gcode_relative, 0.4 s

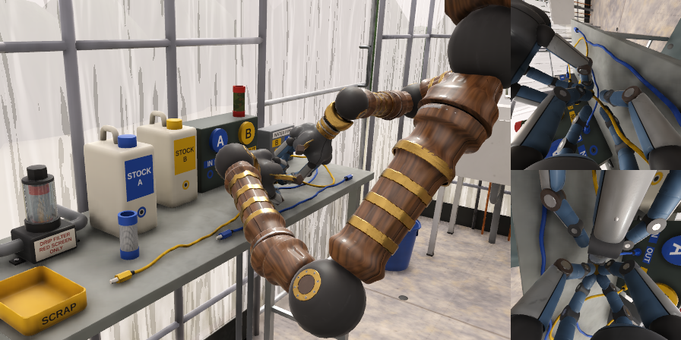R 624 -8 59, 63 11 -77, 66 -60 45, 8, tips 0 -15 177, 16 3 177, 1 13 176, -11 -1 175. L 620 56 56, 27 -86 -43, -77 8 -64, 27, tips 0 23 179, 23 0 179, 0 -24 179, -24 0 179. Base. Camera -87 1067 462, 57 -77 -29, -80 -60 2

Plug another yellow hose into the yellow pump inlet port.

T1 G91 G1 X0.0 Y0.0 Z0.0 A0.0 B0.0 C0.0 S0.0
T1 M100 (thumb) 0.0 1.1 -0.6
T1 M100 (index) -1.5 -1.0 -1.5
T1 M100 (middle) 0.0 -1.0 -1.0
T1 M100 (ring) 1.2 1.1 -1.8
T2 G91 G1 X1.8 Y-8.5 Z-0.2 A0.2 B0.0 C0.0 S11.5
T2 M100 (thumb) 0.0 -6.6 0.2
T2 M100 (index) -5.9 0.0 0.2
T2 M100 (middle) 0.0 5.7 0.2
T2 M100 (ring) 5.9 0.0 0.5
